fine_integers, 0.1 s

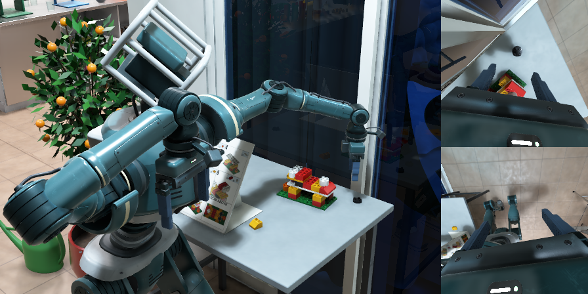R 279 -198 436, 0 0 -100, 1 -100 0, 110. L 283 731 113, 0 0 -100, 47 -88 0, 75. Base. Camera 869 -947 988, -51 76 -41, 84 55 -3
27928,-19791,43636,-31382,-134,-60,11000,28257,73051,11290,30443,7607,18,7532,0,0,0

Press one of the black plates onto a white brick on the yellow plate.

27919,-19792,43623,-31385,-133,-50,11000,30169,73729,7690,29946,9459,153,7532,-26,4,1
